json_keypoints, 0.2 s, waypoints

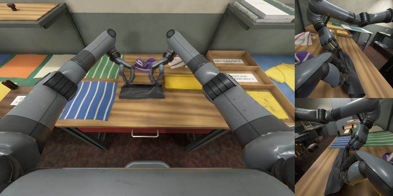R 558 -52 843, -73 1 -69, 10 99 -9, 0, tips 17 44 121, 24 57 124, 6 56 124, -13 51 121. L 556 112 845, -72 -1 -69, -10 99 9, 0, tips 17 -44 121, 24 -56 124, 6 -56 124, -13 -52 121. Base. Head 0 55. Camera 123 0 1305, 57 0 -82, 0 -100 0
{"right": {"points": [645.3, -52.6, 925.8, 557.2, -61.6, 844.2, 559.1, -41.7, 842.4], "thumb": [16.8, 43.9, 121.0], "index": [24.4, 56.9, 124.5], "middle": [5.6, 55.9, 124.1], "ring": [-13.0, 51.4, 121.1]}, "left": {"points": [643.3, 112.9, 927.6, 555.4, 122.2, 845.9, 557.4, 102.4, 844.0], "thumb": [17.3, -44.4, 120.9], "index": [24.3, -56.2, 124.1], "middle": [5.6, -55.6, 124.0], "ring": [-13.0, -52.0, 121.1]}, "base": [0.0, 0.0, 0.000], "head": [-0.001, 0.959]}

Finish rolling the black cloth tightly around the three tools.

{"right": {"points": [650.0, -52.5, 919.1, 561.3, -61.5, 838.1, 563.2, -41.7, 836.3], "thumb": [18.8, 56.0, 116.0], "index": [23.4, 46.0, 120.4], "middle": [5.6, 51.1, 122.1], "ring": [-13.1, 52.2, 121.1]}, "left": {"points": [648.8, 112.4, 919.1, 559.5, 122.3, 839.0, 561.4, 102.5, 836.9], "thumb": [19.3, -55.2, 116.5], "index": [23.4, -46.4, 120.2], "middle": [5.6, -52.1, 122.6], "ring": [-13.1, -51.9, 121.1]}}
